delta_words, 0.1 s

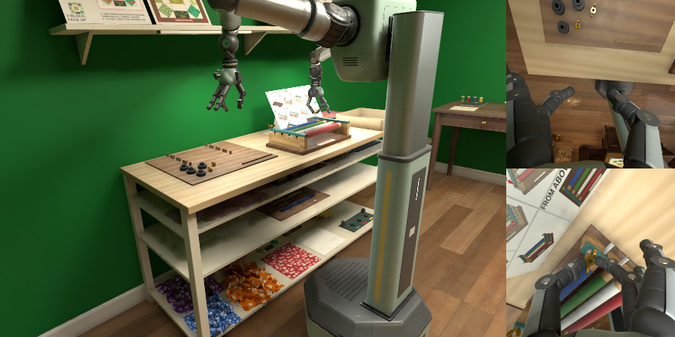R 363 362 1988, 1 100 0, 100 -1 -4, 11, tips 0 -16 145, 23 79 144, 0 13 146, -23 78 145. L -90 204 1306, 0 100 0, 74 0 67, 50, tips 0 35 145, 23 -98 133, 0 -33 147, -23 -99 133. Base. Camera 503, -2 34 94, 100 5 0

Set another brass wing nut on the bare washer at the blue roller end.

R down 1 close 11t500511496i500500500m500485493r500500500 L right 0t500500500i500496497m500500500r500496497 B500500500
